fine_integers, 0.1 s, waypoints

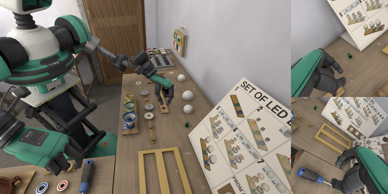R 506 -276 955, 1 0 -100, 89 45 1, 32, tips 15 23 124, 24 71 125, 6 70 125, -10 40 66, -22 39 59. L 622 130 897, 12 -20 -97, -95 -31 -5, 2, tips 15 -34 124, 16 -59 125, 6 -44 74, -10 -40 66, -22 -39 59. Base. Camera 797 -351 1297, -40 71 -58, 89 46 -6
50603,-27603,95534,16487,26653,132,3202,1494,2337,12422,2351,7051,12547,635,7028,12550,-988,4022,6569,-2163,3923,5945,62200,12958,89668,24484,-17939,3218,188,1469,-3444,12402,1590,-5905,12498,623,-4360,7412,-985,-3993,6580,-2170,-3922,5922,0,0,0

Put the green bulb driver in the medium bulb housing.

50631,-27528,95591,16609,26704,-46,3214,1505,2318,12424,2353,7060,12496,638,7023,12553,-989,4021,6573,-2123,3833,5867,71602,12189,86668,27327,-11873,4928,195,1466,-3428,12406,1576,-5936,12501,618,-4361,7394,-988,-4007,6613,-2152,-3933,5958,-8,26,6
